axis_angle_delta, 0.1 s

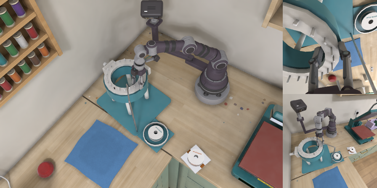R 279 -236 222, 19 -5 -98, 9 99 -4, 31. Camera 727 229 1176, -37 -37 -85, -60 80 -9

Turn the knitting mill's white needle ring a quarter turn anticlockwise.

position: -2.1 -0.1 -0.1; rotation: -0.01 0.28 0.96 16.5; gripper: 2.6
